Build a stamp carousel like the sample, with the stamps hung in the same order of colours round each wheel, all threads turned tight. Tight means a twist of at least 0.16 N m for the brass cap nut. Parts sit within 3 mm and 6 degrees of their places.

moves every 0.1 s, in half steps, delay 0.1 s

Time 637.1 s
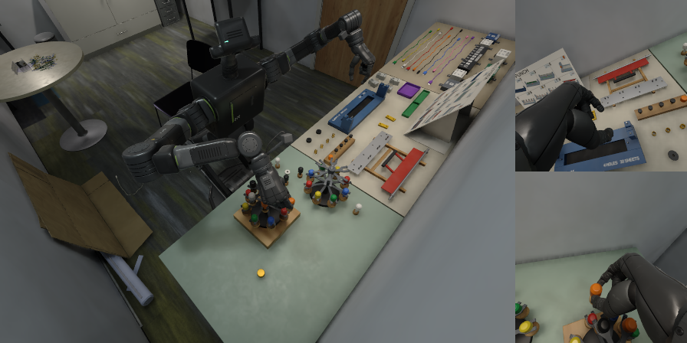C552 R516666353543590506514500401008t515531624i515563625m506545563r490543556l478542551e414629362 L596657489488598483419500558019t515477625i515429626m506457574r490459566l479461560e563654573

R554486611504500497500e576458511
R550486613e577456517
R547486614504500497500e581456523
R546488613504500497500e582458529
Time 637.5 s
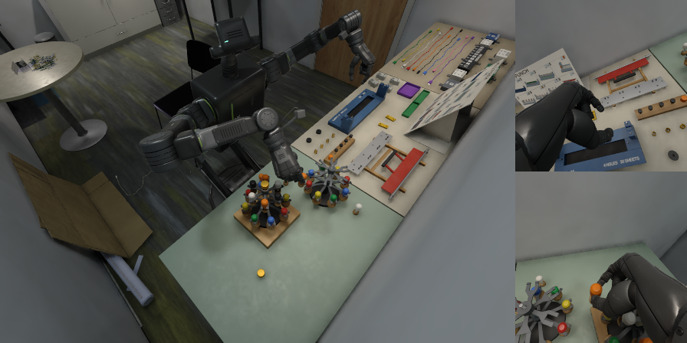C552 R527664375544589507514502401008t515531624i515563625m506545563r490543556l478542551e429621365 L596657489488598483419500558019t515477625i515429626m506457574r490459566l479461560e563654573

R546488613
R546488613504498497500
R546486613504498497500
R542500595504500497500
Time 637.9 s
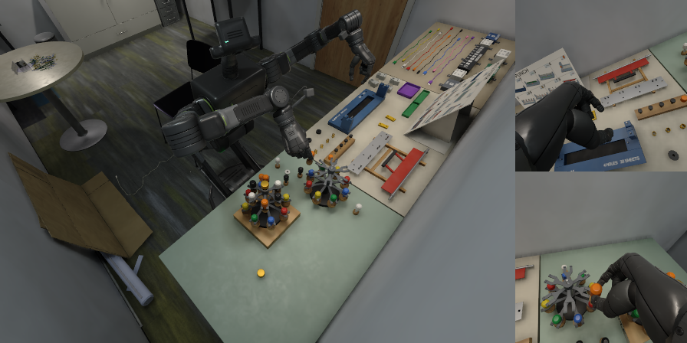C552 R536662397546588510514503401008t515531624i515563625m506545563r490543556l478542551e446614373 L596657489488598483419500558019t515477625i515429626m506457574r490459566l479461560e563654573

R531526565502500496500
R521552529
R512570502e529524497
R508572489
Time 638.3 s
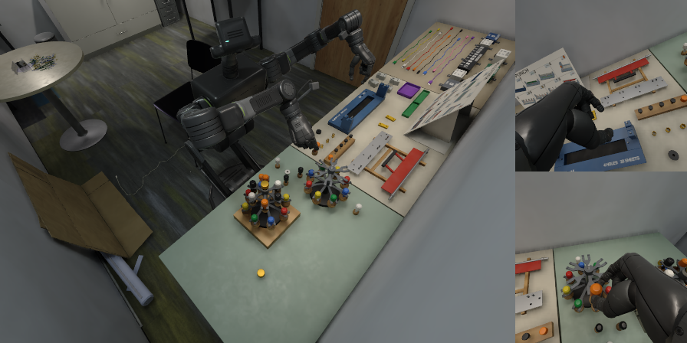C552 R541670405547588510514504401008t515531624i515563625m506545563r490543556l478542551e456615376 L596657489488598483419500558019t515477625i515429626m506457574r490459566l479461560e563654573

R506564489
R504542493
R500520496
hold
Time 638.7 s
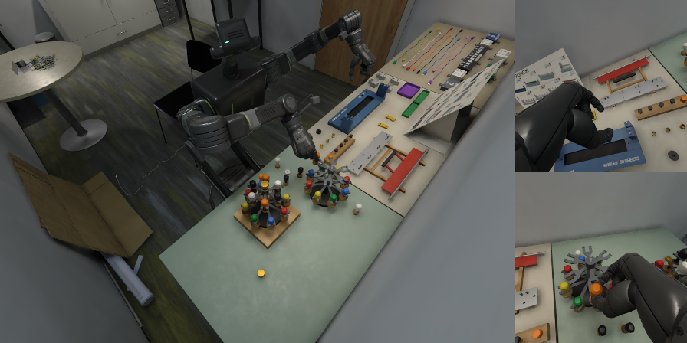C552 R543680404547588510514504401008t515531624i515563625m506545563r490543556l478542551e458619374 L596657489488598483419500558019t515477625i515429626m506457574r490459566l479461560e563655573

hold
R497498501502500501500
hold
R498498499500500500500
R497500496495500497500
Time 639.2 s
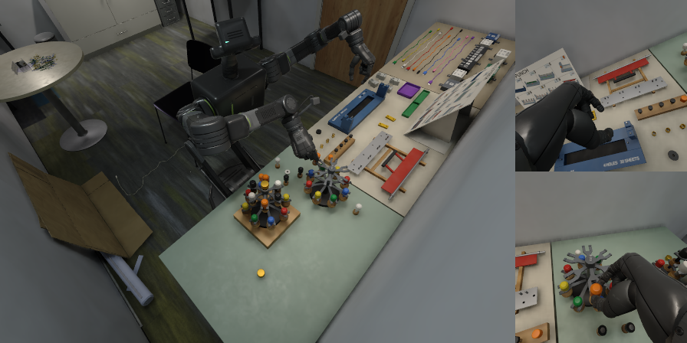C552 R543680404546588511514505401008t515531624i515563625m506545563r490543556l478542551e458620374 L596657489488598483419500558019t515477625i515429626m506457574r490459566l479461560e563655573

R498502495493500496500
R498504495492500498500
R503504490494500499500
R510504482496500498500
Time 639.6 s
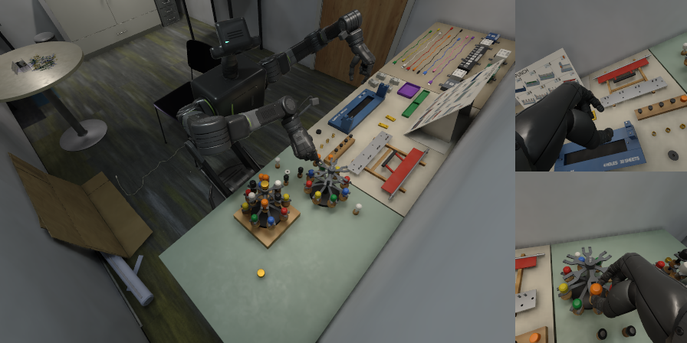C552 R543680403548588507514500401008t515531624i515563625m506545563r490543556l478542551e459620375 L596657489488598483419500558019t515477625i515429626m506457574r490459566l479461560e563655573

R514504478
R515508476498500499500
R511508483
hold
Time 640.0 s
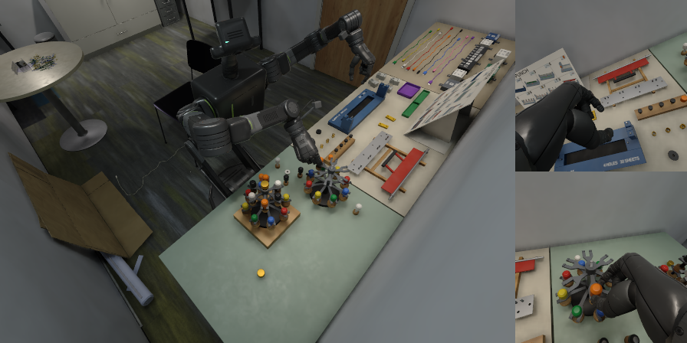C552 R546682399548587506514499401008t515531624i515563625m506545563r490543556l478542551e460621374 L596657489488598483419500558019t515477625i515429626m506457574r490459566l479461560e563655573

hold
hold
R496502498t501505499i501495499
R498504499t500499500i500499500
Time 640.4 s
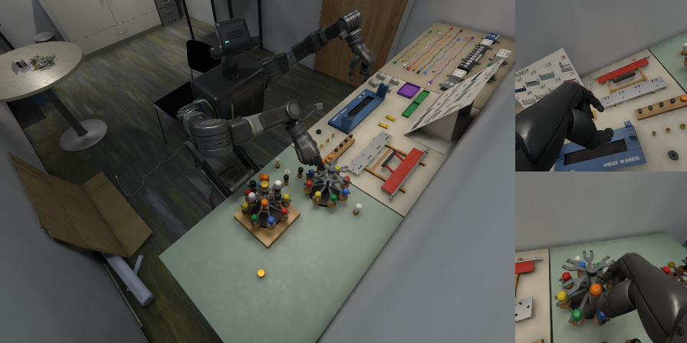C552 R547682398548587506514498401008t515531624i515563625m506545563r490543556l478542551e460622374 L596657489488598483419500558019t515477625i515429626m506457574r490459566l479461560e563655573

R498504499i500501500
Rt500499500i500502500
Rt500499500i500503500
Rt500498500i500503500
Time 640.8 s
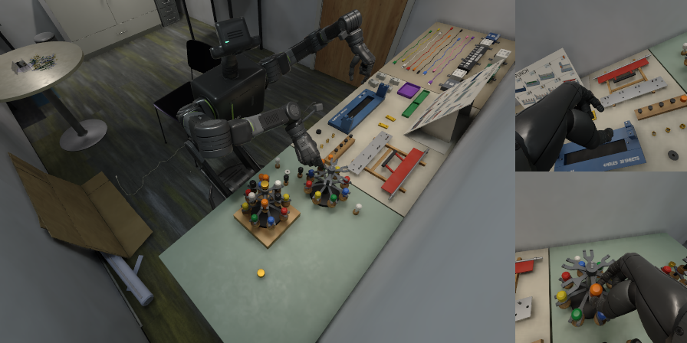C552 R547683398548587506514498401012t515528624i516565626m506545563r490543556l478542551e460622374 L596657489488598483419500558019t515477625i515429626m506457574r490459566l479461560e563655573

Rt500494500i499506500m500499504r500498504l500499503
Rt500494500m500499506r500499503
Rt500496500r500498507l501498506
R495498502t500499500i500501500m500500504r500500504l500499503
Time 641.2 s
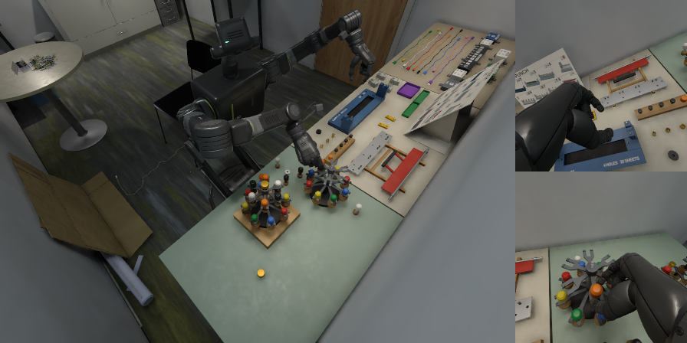C552 R547683398548587506514498401019t515523624i515570626m506544567r490542559l478541553e460622374 L596657489488598483419500558019t515477625i515429626m506457574r490459566l479461560e563655573

Rr500500504l501498504
Rm500500502r500500502l501499503
R496496500m500500502r500500502
Rm500500502r500500502l500500502
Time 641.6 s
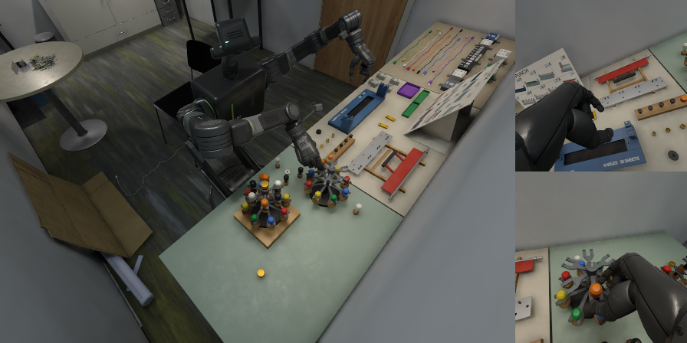C552 R546683398548587506514498401020t515523624i515571626m507544570r490541564l479539558e460622374 L596657489488598483419500558019t515477625i515429626m506457574r490459566l479461560e563655573

Rm500500502r500500502
R489494499502502501500m500500502r500499501
R474484497503502504500m500500502r500499501
R455486507501508510500m500500502
R443500526499514518500
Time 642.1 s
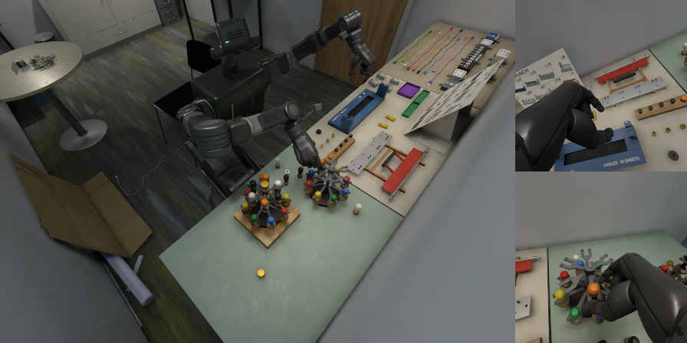C552 R543682398547588506513500401019t515523624i515571626m507543573r490540566l479539559e457620373 L597657489488598483419500558019t515477625i515429626m506457574r490459566l479461560e563655573

R448530542499518527500e539482533
R464560549499522531500
R478578549499522531500
R481582549500522530500
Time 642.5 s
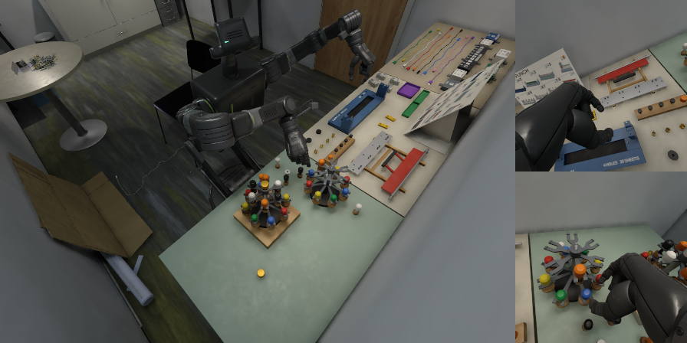C552 R534689406532595500500500400019t515523624i515571626m507543574r490540566l479539559e468620380 L596657489488598483419500558019t515477625i515429626m506457574r490459566l479461560e563655573

R482566542502518526500
R483550532502514522500
R487530520502510513500
hold
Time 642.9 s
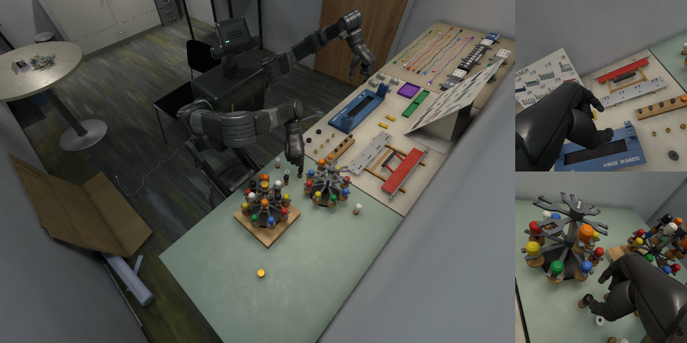C552 R531701413516599498489500401019t515523624i515571626m507543574r490540566l479539559e478625386 L596657489488598483419500558019t515477625i515429626m506457574r490459566l479461560e563654573

R496502503
hold
hold
R501518498
R505536498t500503500i500496500
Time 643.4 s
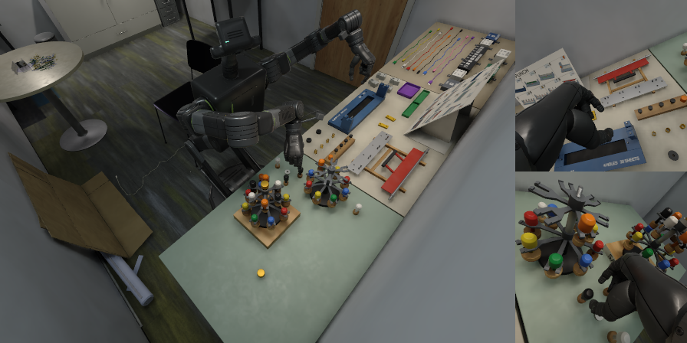C552 R531703414515599499488501401019t515523624i515571626m507543574r490540566l479539559e479626386 L596657489488598483419500558019t515477625i515429626m506457574r490459566l479461560e563654573

R505548498t500505500i500494500
R505544498i500494500
R501528498t500504500i500494500
Rt500504500i500495500
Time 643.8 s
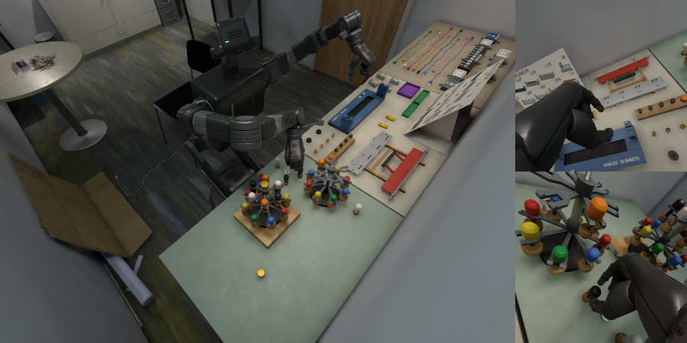C552 R532712413515599499488501401012t515527624i515565626m507543574r490540566l479539559e482631386 L596657489488598483419500558019t515477625i515429626m506457574r490459566l479461560e563654573

R498498499t500504500
Rt500502500i500496499
Rt500506498i501492497m500500499r500500499l500500499
R498488499500498500500t501510497i502488496m500500497r500500497l501500497
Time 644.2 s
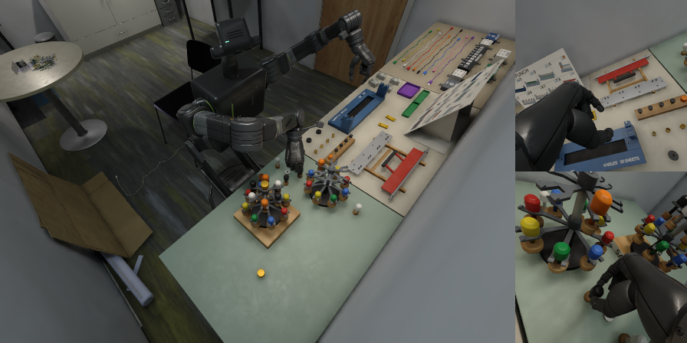C552 R532712413515599499488501401010t515528625i515563626m507543574r490540566l479539559e482631386 L596657489488598483419500558019t515477625i515429626m506457574r490459566l479461560e563654573

R497470496500496500500t501510497i502491497
R493444487500488500500t501511497i501490497m500500497r500500497
R487420473500478500500t501511497m500500497r500500497l501501497
R483406459500470500500m500500497
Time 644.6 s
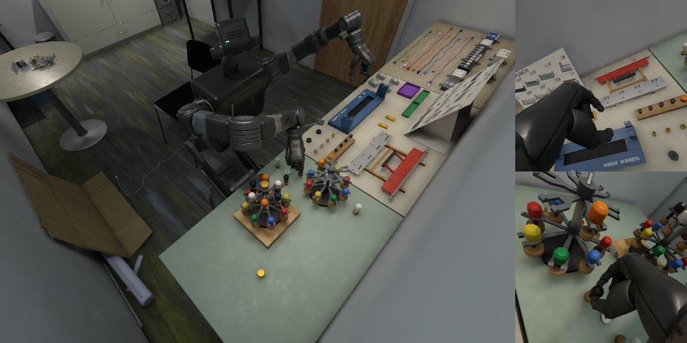C552 R531703411515599500495501400009t515529624i515562625m507544570r490540562l479539556e476626384 L597657489488598483419500558019t515477625i515429626m506457574r490459566l479461560e563654573

R484402450500466500500m500500497r500500497
R491404441500466500500i502489497m500500497r500500497l500500498e407456461
R501414430501466498500m500500497l500500498e408468464
R512432427501472498500m500500497r500501497l500500498e425488466
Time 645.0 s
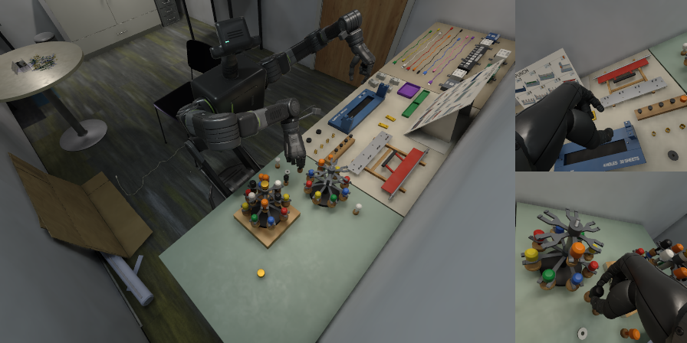C552 R530687402515599503515501401009t515529624i515562625m507544567r490540559l479540553e459617376 L596657489488598483419500558019t515477625i515429626m506457574r490459566l479461560e563654573

R523456428503480499500m500500497l500501498e453504474
R527478437e479510484
R528492449500496500500e496512491
R518496467t502511497m500501499r499501499l500501500
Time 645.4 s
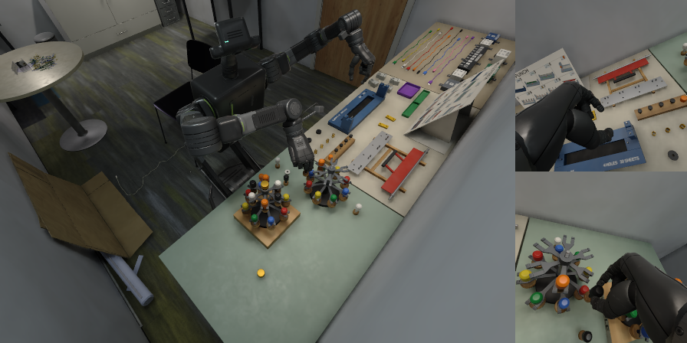C552 R535680388514599506527502404009t515529624i516562625m507544563r491541557l479541551e452619372 L596657489488598483419500558019t515477625i515429626m506457574r490459566l479461560e563655573

R507498483
hold
hold
hold
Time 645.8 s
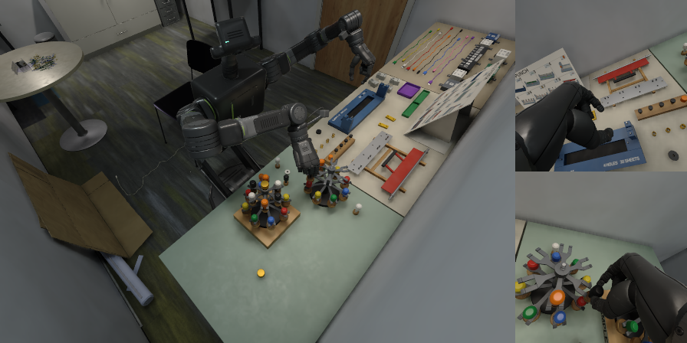C552 R536680386514599506527502404009t515529624i516562626m507545563r490542556l478542551e452619372 L596657489488598483419500558019t515477625i515429626m506457574r490459566l479461560e563654573

R508500502
R518500505
R524502506
R525500504
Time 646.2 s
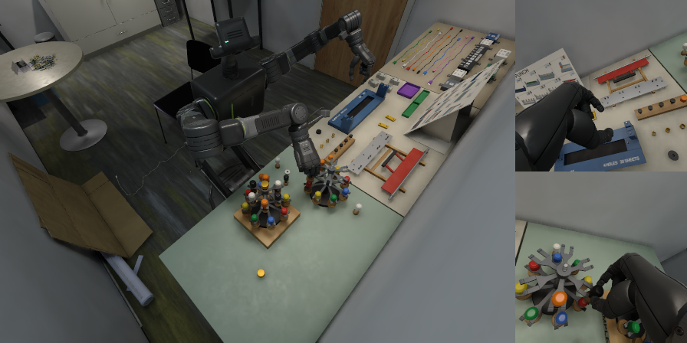C552 R539680386514599506527502404009t515529624i516562626m507545563r490542556l478542551e455620373 L596657489488598483419500558019t515477625i515429626m506457574r490459566l479461560e563654573

R520504504
R514506503498500499500
R506506501
hold
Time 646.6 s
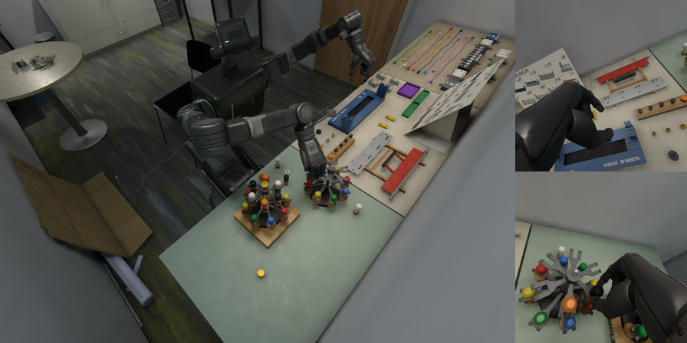C552 R543681387514599505527501404009t515529624i516562626m507545563r490542556l478542551e459621374 L596657489488598483419500558019t515477625i515429626m506457574r490459566l479461560e563654573

hold
hold
R497498501t501505499i501494499
R497500501t501500500i500499500
Rt500499500i500501500
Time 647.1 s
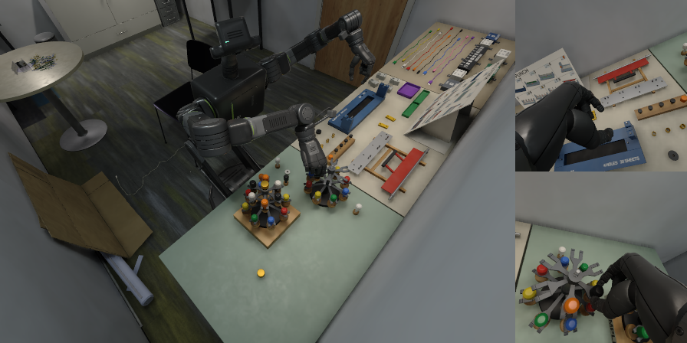C552 R543681387515599505527501404010t516529624i516563626m507545563r490542556l478542551e459621374 L596657489488598483419500558019t515477625i515429626m506457574r490459566l479461560e563654573

Rt500498500i500501500
Rt500498500i500502500
Rt500497500i500503500
Rt500495500i500507499m500499504r500499503l500499501
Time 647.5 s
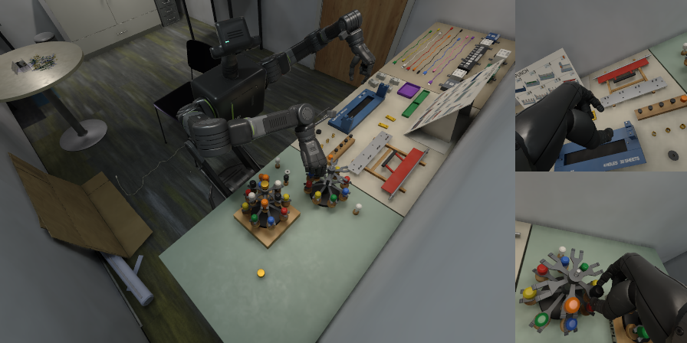C552 R543682387515599505527501404013t515526624i516564626m507545563r490542556l478542551e459621374 L596657489488598483419500558019t515477625i515429626m506457574r490459566l479461560e563654573

Rt500497500m500499506r500499504l500498505
Ri499504500m499500507r500497505l500499504
Rm499500506r500499506l500499503
R488494498500502500500m499500505l500500502
